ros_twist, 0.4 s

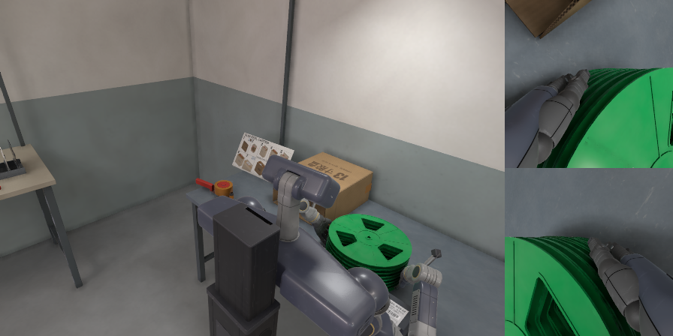R 560 -114 99, 28 93 -24, 47 -35 -81, 30, tips 55 104 74, 26 143 97, 4 154 101, -17 144 98, -39 123 85. L 561 116 100, 26 -93 -24, -48 -35 81, 30, tips 55 -104 74, 26 -144 97, 4 -155 101, -17 -145 97, -40 -122 86. Base. Camera -481 -416 996, 60 65 -46, 74 -67 2

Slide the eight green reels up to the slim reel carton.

right_twist: {linear: {x: 0.000, y: 0.000, z: 0.000}, angular: {x: 0.00, y: 0.00, z: 0.00}}
right_gripper: {position: 0.015}
right_thumb: {thumb_x: 0.000, thumb_y: 0.000, thumb_z: 0.000}
right_index: {index_x: 0.000, index_y: 0.000, index_z: 0.000}
right_middle: {middle_x: 0.001, middle_y: 0.000, middle_z: 0.003}
right_ring: {ring_x: 0.000, ring_y: 0.000, ring_z: 0.000}
right_little: {little_x: 0.000, little_y: 0.000, little_z: 0.000}
left_twist: {linear: {x: 0.000, y: 0.000, z: 0.000}, angular: {x: 0.00, y: 0.00, z: 0.00}}
left_gripper: {position: 0.015}
left_thumb: {thumb_x: 0.000, thumb_y: 0.000, thumb_z: 0.000}
left_index: {index_x: 0.000, index_y: -0.003, index_z: -0.003}
left_middle: {middle_x: 0.002, middle_y: 0.003, middle_z: 0.002}
left_ring: {ring_x: 0.001, ring_y: -0.001, ring_z: 0.000}
left_little: {little_x: 0.000, little_y: 0.001, little_z: -0.003}
cmd_vel: {linear: {x: -0.031, y: 0.030}, angular: {z: 0.000}}
